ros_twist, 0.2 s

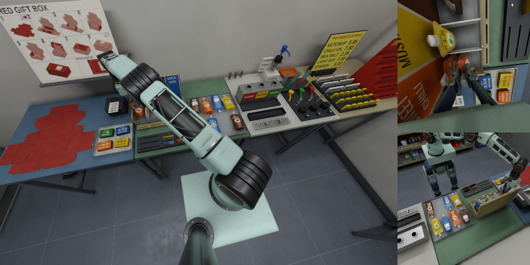R 609 385 138, 2 0 -100, -99 -14 -2, 11. Base. Camera -15 121 757, 49 -10 -87, -20 -98 0

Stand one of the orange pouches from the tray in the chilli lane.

twist: {linear: {x: -0.006, y: -0.005, z: 0.005}, angular: {x: 0.00, y: 0.00, z: -0.31}}
gripper: {position: 0.010}
cmd_vel: {linear: {x: 0.000, y: 0.000}, angular: {z: 0.00}}
